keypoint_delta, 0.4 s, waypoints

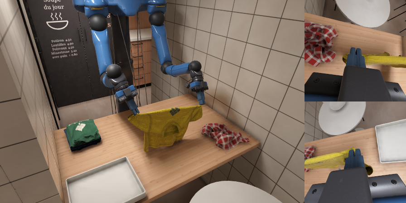R -73 515 751, 49 70 -51, -83 19 -53, 3. L 295 576 942, 14 72 -68, -90 -20 -40, 2. Base. Camera 829, 1 52 86, 100 -1 0

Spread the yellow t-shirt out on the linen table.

R478546535491513512499511517 L485539530496511514487509510 B500500500
